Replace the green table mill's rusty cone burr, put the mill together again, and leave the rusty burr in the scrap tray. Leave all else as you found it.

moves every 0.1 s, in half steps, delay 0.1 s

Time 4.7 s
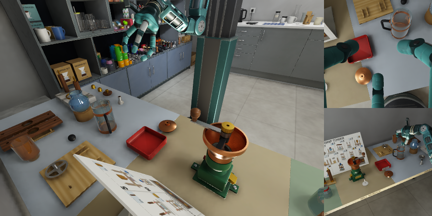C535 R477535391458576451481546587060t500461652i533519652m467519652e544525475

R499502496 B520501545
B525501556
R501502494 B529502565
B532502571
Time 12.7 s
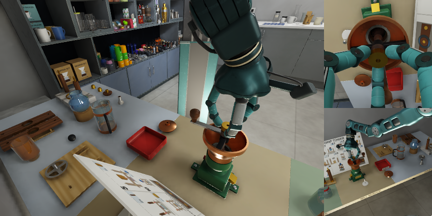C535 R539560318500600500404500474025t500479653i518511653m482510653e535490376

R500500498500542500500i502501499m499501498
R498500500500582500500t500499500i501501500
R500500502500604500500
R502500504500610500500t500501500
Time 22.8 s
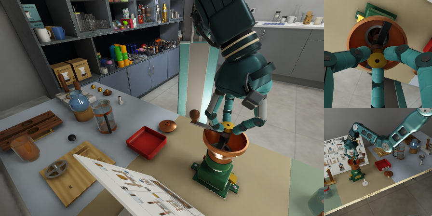C535 R539559318499600500422500563022t500480651i516509651m483510651e539509394

R500500500500388498500t500515493i480488488m520488488
R500500500500390498500
R500500502500408500500t500509496i488493493m513493493
R500500502500450500500t500502499i498499499m502499499
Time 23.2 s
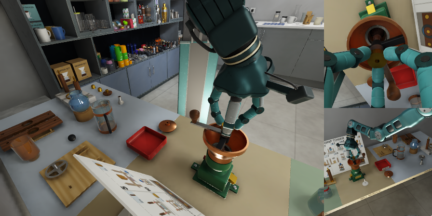C535 R539559317500600500401500487022t500480651i515509651m483510651e535496381

R500500502502504500500t500499500i501500500m499500500
R500500502500560500500
R498500502500596500500
R500500502500610500500
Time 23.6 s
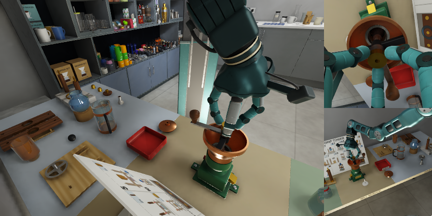C535 R539559318500600500400500503026t500478651i518510651m481511651e535495380

R500500500500614500500
R502500500498614500500
R502500500498612500500
R502500500500610500500i498499499
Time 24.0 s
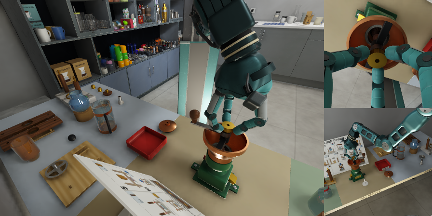C535 R539559318500600500435500576026t500478651i518510651m481511651e539508394

R502500500500594500500t500502500i496497499m504498499
R502500500498554500500t500509497i487493494m513493494
R502500500498500500500t500516493i479488488m521488488
R502500500500442500500t500514493i481489488m520489489
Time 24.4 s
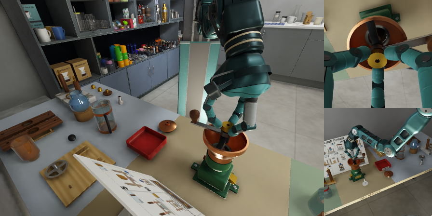C535 R539559318500600500483500599023t500480651i516509651m483510651e544513400

R500500500502404500500t500509496i486492493m513492493
R500500500500388500500t500510496i485492492m514492493
R500500500500386500500t500512495i483491491m516490491
R500500500500388500500t500514493i481489488m519489489
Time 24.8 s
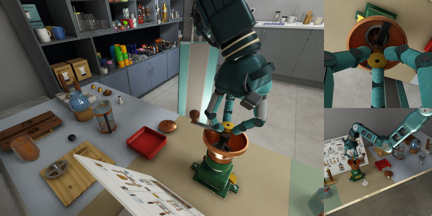C535 R539559318500600500424500564022t500480651i516509651m483510651e539509395

R500500500500388500500t500515492i480488487m520489488
R500500500500390500500t500515493i480489488
R500500500502406500500t500510496i487492493m513492493
R500498502502446498500t500502499i497498499m503498499
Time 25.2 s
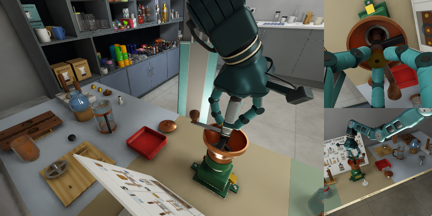C535 R539559317500600500401500489022t500480651i516509651m483510651e535496381

R500500502500496498500t500499500i501500500m499500500
R500500502500554500500t500499500
R500500502500594502500
R500500502500612500500
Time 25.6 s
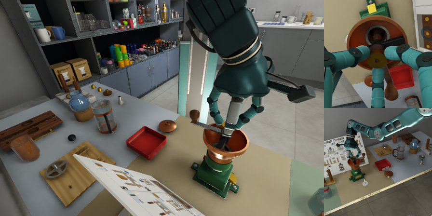C535 R539559317500600500400500500026t500478651i517510651m481511651e535494380

R500500500500614500500
R500500500500612500500
R502500500498612500500
R502500502498612500500
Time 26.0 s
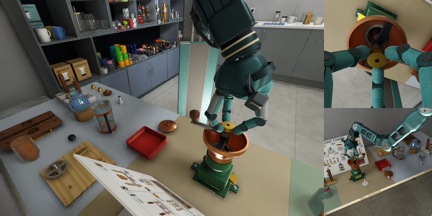C535 R538559318500600501433499575026t500478651i517510651m481511651e539508393

R502500500498598500500t500502500i497498499m503498499
R502500500498558500500t500509497i488493495m512493495
R502500500500506500500t500516493i480488489m520488489
R502500500502448500500t500512494i483490491m517490491
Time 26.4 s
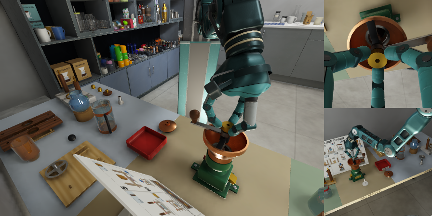C535 R539559318500600499483501599023t500480651i516509651m483510651e544513400

R500500500502406500500t500509496i486492493m513493494
R500500500500388500500t500510495i486492492m513492493
R500500500500386500500t500512494i484490490m516491491
R500500500500388500500t500514493i481489488m518489489
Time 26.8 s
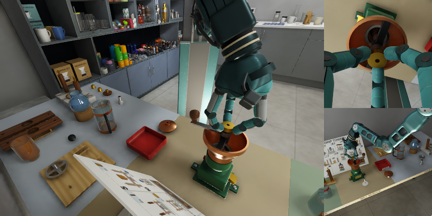C535 R539559318499600500425499566022t500480651i516509651m483510651e540509395

R500500500500388498500t500515493i480488488m520489489
R500500500500388498500
R500500500500402500500t500510496i487492493m513492493
R500500502500444500500t500502499i497498499m503498499
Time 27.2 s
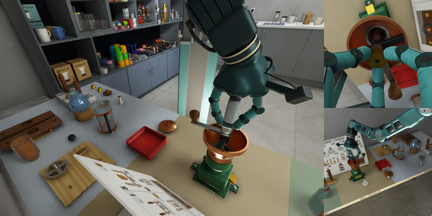C535 R539559317500600500401500490022t500480651i516509651m483510651e535496382

R500500502500496500500t500499500i501500500m499500500
R500500500500554500500
R500502500500594500500
R500500502500610500500
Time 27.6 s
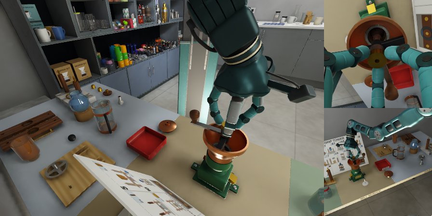C535 R539559317500600500400500501026t500478651i517510651m481511651e535495380

R500500502500612500500
R502500500500612500500
R502500500500612500500
R500500502498612500500t500502499m502499499
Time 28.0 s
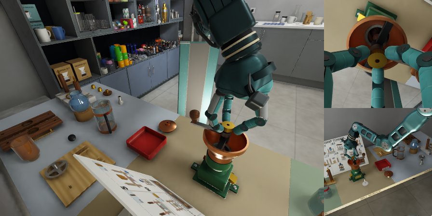C535 R539559318500600501433499575026t500478651i517510651m481511651e539508393

R502500500498598500500t500502500i497498499m503498499
R502500500498558500500t500509497i488493495m512493495
R502500500500506500500t500515493i480488488m520488489
R500500500502446500500t500512494i483490490m517490491
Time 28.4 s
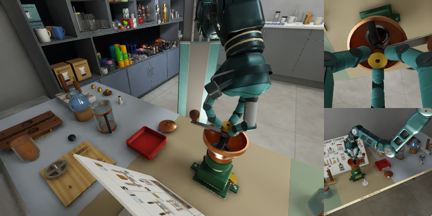C535 R539559318500600500483500599023t500480651i516510651m483510651e544513400

R500500500502406500500t500509496i486492492m513493493
R500500500500390500500t500509496i485492492m513492493
R500500500500386498500t500511495i483490491m516491492
R500500500500386498500t500514494i481489489m518490490
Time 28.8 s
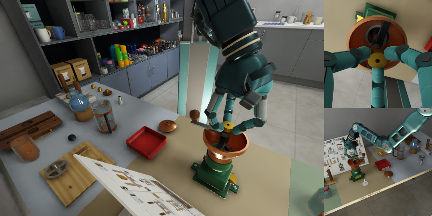C535 R539559318499600500425499566022t500480651i516509651m483510651e540509395

R500500500500386500500t500515493i479488488m519489489
R500500500500388500500
R500500500500402500500
R500500500500442498500
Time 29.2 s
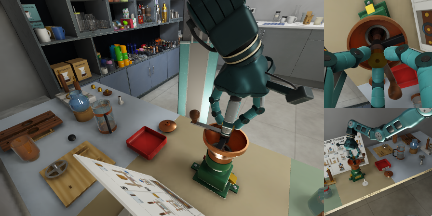C535 R539559317500600500401500490022t500480651i516509651m483510651e536496382

Rt500511495i484491491m515491492
Rt500509496i486492492m514492493
R500500502i487492493m513493494
hold
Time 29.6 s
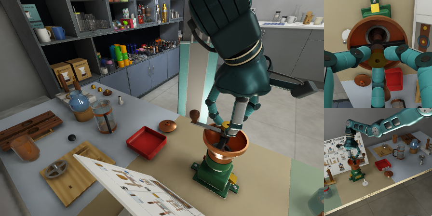C535 R539559317500600500404500474022t500480651i516509651m483510651e535490376

Ri486492492
Rt500506497i491495495m509495496
Rt500501499i498499499m502499499
R500500500500514500500t500499500i501500500m499500500
R500500500500556502500t500499500
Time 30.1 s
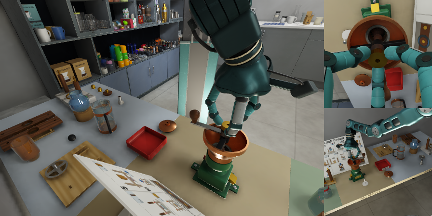C535 R539559317500600500403500475024t500479651i517510651m482510651e535490377

R498502500500594502500
R500500502500610500500
R502498502498612498500
R502500500498612498500
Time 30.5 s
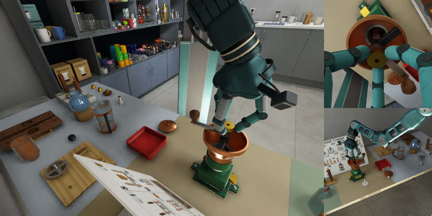C535 R538559318499600501409499541026t500477651i518510651m481511651e536502387

R502500500500612500500t500502500
R502500500500612500500
R502500500498598500500t500497501i499500501m498501501
R502500500498558500500t500502499i495497498m505497498
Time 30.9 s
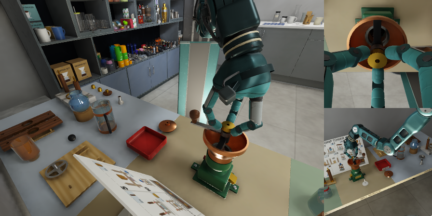C535 R539559318500600500468500595026t500478651i518510651m481511651e542511398

R500500500500506500500t500510496i486492493m514492493
R500500500502446500500t500518492i478487486m523487487
R500500500502406500500t500512495i483490490m517490491
R500500500500390500500t500509496i485491492m514492493
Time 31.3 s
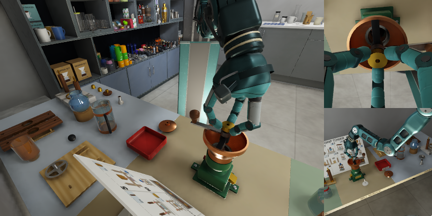C535 R539559318500600501458499591022t500480651i516509651m483510651e543512398

R500500500500388500500t500511495i483490490m516491491
R500500500500386500500t500513493i481489488m519489489
R500500500500388498500t500514493i479488487m520488488
R500500500500388498500
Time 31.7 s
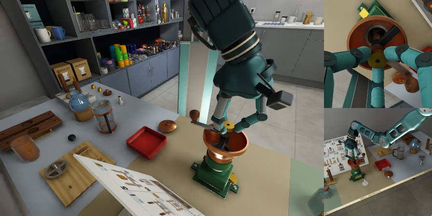C535 R539559318499600500405499530022t500480650i516509651m483510651e537504389

R500498500500402500500t500509496i486492493m514492493
R500498500500442500500t500502499i497498499m503498499
R500498500500496500500t500499500i501500500m499500500
R500500500500554500500
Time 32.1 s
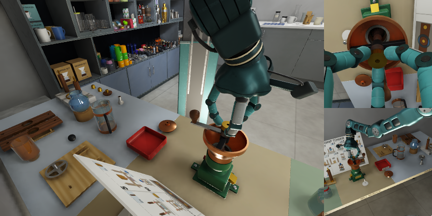C535 R539559317500600500403500475024t500479651i516510651m482510651e535491377

R498500502500594500500
R500500502500610500500
R500500500500612500500
R502502500500612500500
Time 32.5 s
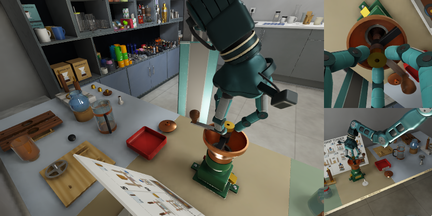C535 R538559318500600500409500541026t500478651i518510651m481511651e536502387

R502502502500612500500
R502500502500612500500
R502500500498598500500i497498499m503498499
R502500500498558500500t500508497i488493494m512493495
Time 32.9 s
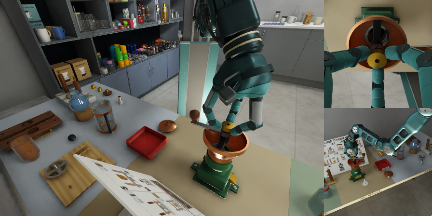C535 R539559318500600501468499595026t500478651i517510651m481511651e542511398

R502500500500506500500t500515494i480488488m520488489
R500500500500448500500t500512495i483490490m517490491
R500500500500406500500t500509496i486492492m513493493
R500500500500388500500m513492493
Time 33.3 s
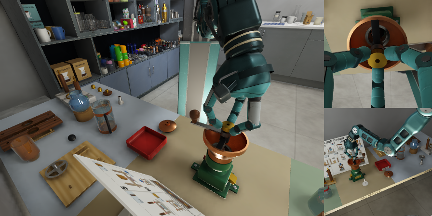C535 R539559318500600500459500591022t500480651i516509651m483510651e543512399

R500500500500386500500t500511495i483490491m516491491
R500500500500386500500t500513494i481489489m518490490
R500500500502388500500t500515493i480488488m519489489
R500500500502388500500
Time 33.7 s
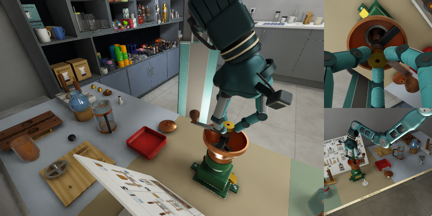C535 R539559318499600500405500530022t500480651i516509651m483510651e537504389

R500500500500400500500t500510496i486492493m513493493
R500500500500444498500t500502499i497498499m503498499
R500498502500496498500t500499500i501500500m499500500
R500500500500554500500
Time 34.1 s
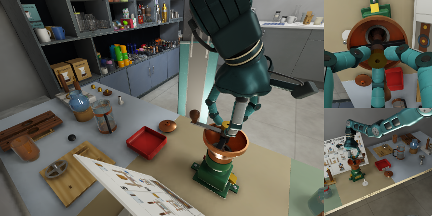C535 R539559317500600500403500475024t500479651i516510651m482510651e535490377

R500502500500594502500
R500500502500610500500
R500498502500612500500
R500500502500614500500
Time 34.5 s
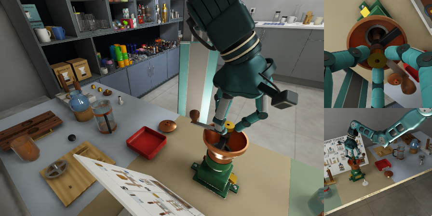C535 R538559318500600500409500541026t500478651i518510651m481511651e536502387

R502500500500612500500m502499499
R502500500498612500500
R502500500498598500500i497498499m503498499
R502500500498558500500t500508497i488493494m512493495
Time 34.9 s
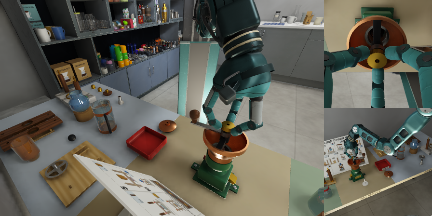C535 R538559318500600500468500595026t500478651i517510651m481511651e542511398

R502500500500506500500t500515493i480488488m520488489
R500500500502448500500t500512495i483490491m517490491
R500500500502406500500t500509496i486492493m513493493
R500500500500388500500m513492493
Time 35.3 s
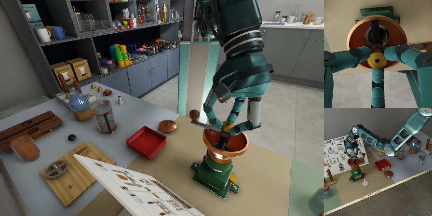C535 R539559318500600501459499591022t500480650i516509651m483510650e543512398

R500500500500386498500t500512495i484491491m516491492
R500500500500388498500t500514494i481489489m518490490
R500500500500388500500t500515493i480488487m519489488
R500500500500388500500
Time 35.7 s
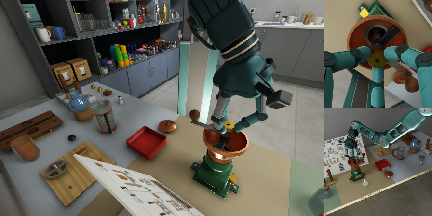C535 R539559318500600500405500530022t500480651i516509651m483510651e537504389

R500500500500400500500t500510496i487492493m513492493
R500500500500442500500t500502499i497498499m503498499
R500500502502496500500t500499500i501500500m499500500
R500500502500554500500
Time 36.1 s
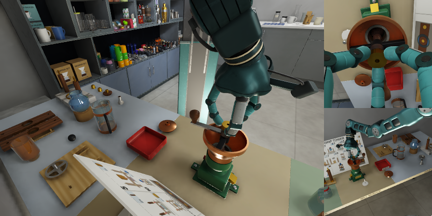C535 R539559317500600500403500475024t500479651i516509651m482510651e535491377

R500502500500596500500
R500500502500610500500
R500500502500612500500
R502500500498612500500
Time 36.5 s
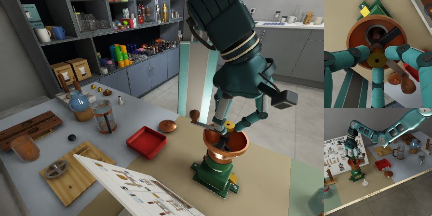C535 R538559318500600501409499541026t500478651i517510651m482511651e536502387

R502500500498612500500
R502500500500612500500m502499500
R502500500500598500500i497498499m503498499
R502500500498558500500t500508497i488493495m512493495
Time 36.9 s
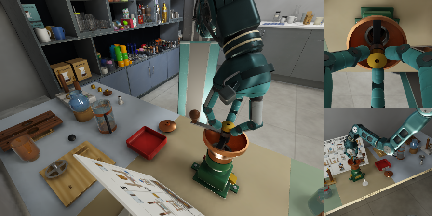C535 R538559318500600501468499595026t500478651i517510651m481511651e542511398

R502500500498506500500t500515494i480488489m520488489
R500500500500448500500t500513495i482490490m518489490
R500500500502406500500t500513494i482489489m518490489
R500500500500388500500t500509496i486492493m513492493
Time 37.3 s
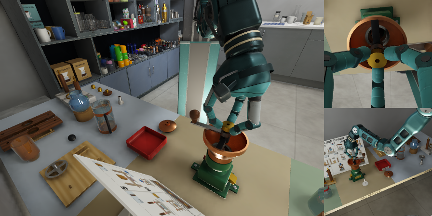C535 R539559318500600500459500591022t500480651i516509651m483510651e543512399

R500500500500386498500t500511495i484491491m516491491
R500500500500388500500t500513494i482489489m518490490
R500500500500388500500t500514493i480488487m519489488
R500500500502386500500
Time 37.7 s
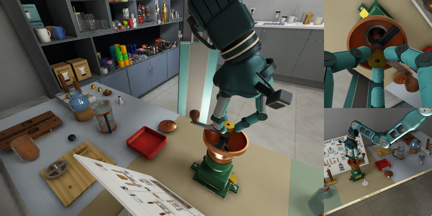C535 R539559318499600500405499530022t500480651i516509651m483510651e537504389

R500500500502402500500
R500500502500444500500i481489488
Rt500511495i485491491m515491491
R500500502500498500500t500508496i487493493m513493493
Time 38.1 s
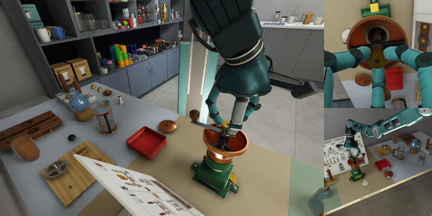C535 R539559317500600500403500474022t500480650i516509650m483510651e535491377

Rt500509496
Rt500511495i484491491m516491491
Rt500508497i489493495m511494495
Rt500502499i497498499m503498499
R500500502500514500500t500499500i501500500m499500500
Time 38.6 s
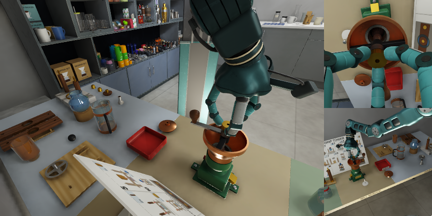C535 R539559317500600500403500474022t500480650i516509651m483510651e535490377

R500500500500556500500
R498502500500594500500
R500500502500610500500
R502498502500612500500
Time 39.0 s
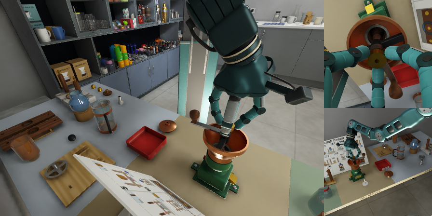C535 R538559317500600500401500511026t500478651i517510651m481511651e536499384

R502500500498612500500
R502500500498612500500t500502499i498499499m502499499
R502500500500612500500
R502500500500598500500t500503499i495497498m505497498
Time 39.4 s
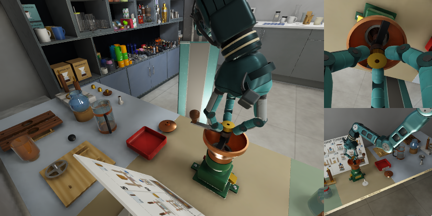C535 R538559318500600500442500581026t500478651i517510651m481511651e540510396

R502500500498556500500t500512495i484491491m517490491
R502500500498506500500t500520490i473485482m527484482
R500500500500448500500t500520489i473484481m528484481
R500500500502406500500t500514494i480489488m520488488
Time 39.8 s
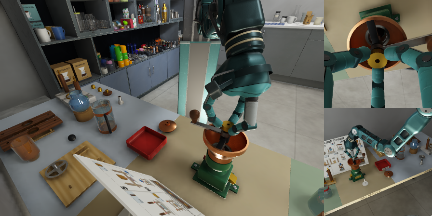C535 R539559318500600500480500598022t500480650i516509650m483510650e544513400

R500500500502390500500i481489489
R500498500500388500500t500516492i478487486m523487486
R502500500500386498500t500519490i475486483m526485483
R500500500500386498500t500521489i473485481m527484481
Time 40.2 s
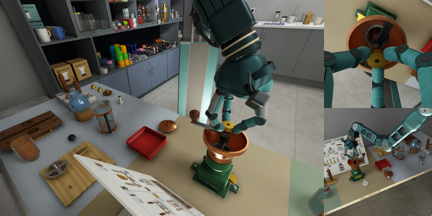C535 R538559318499600500419499558022t500480650i516509650m483510650e538507392

R500500500500386500500
R500500500500402500500t500514493i482489489m519489489
R502498502502444500500t500503499i496497498m505497498
R500498502502496500500t500499500i501500500m499500500
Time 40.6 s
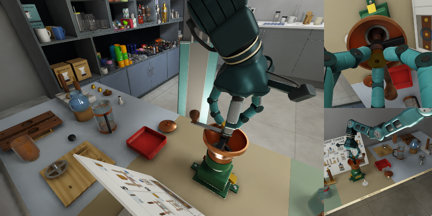C535 R539559317500600500402500482021t500480650i515509650m483510650e535492378

R500500502500554500500
R500500502498594500500
R500500502500610500500
R500500502500614500500t500502499m502499499
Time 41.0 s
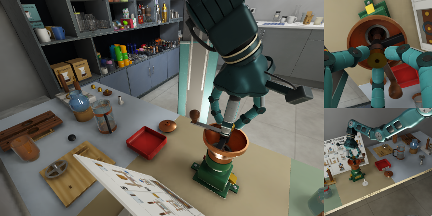C535 R539559317500600500401500511026t500478651i517510651m481511651e536499384

R500502500500614500500i497499499
R502502500498612500500
R502500500498612500500i497498499m502499500
R502500500498598500500t500502500i495497499m505497499
